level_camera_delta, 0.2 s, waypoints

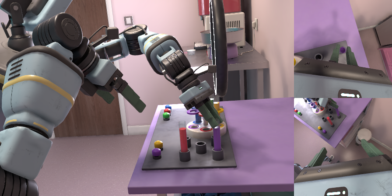R -76 204 740, 48 79 39, 63 0 -77, 110. L 167 355 959, 48 81 -34, -57 -1 -82, 21. Camera 482, -3 26 96, 99 11 0

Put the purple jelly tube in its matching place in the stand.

R500500500 L500483501500500500496
